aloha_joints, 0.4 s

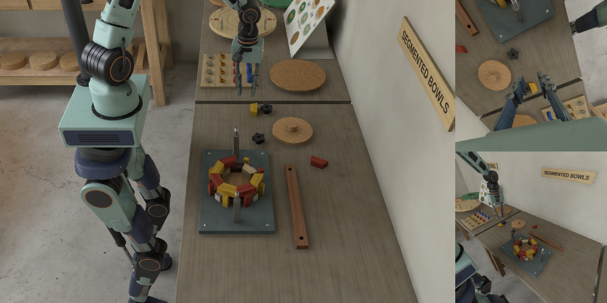R joints -52 28 -33 116 22 42 105, 421 177 179, 0 0 -100, -99 17 0, 34. Torso joints 440. Base. Camera 367 -1033 1042, -1 72 -69, 100 0 0
[-0.899, 0.491, -0.570, 2.025, 0.391, 0.732, 1.826, 0.25, 0.440, 0.000, 0.000, 0.000]

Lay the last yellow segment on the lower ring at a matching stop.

[-0.905, 0.702, -0.465, 1.803, 0.457, 0.737, 1.850, 0.25, 0.440, 0.000, 0.000, 0.000]
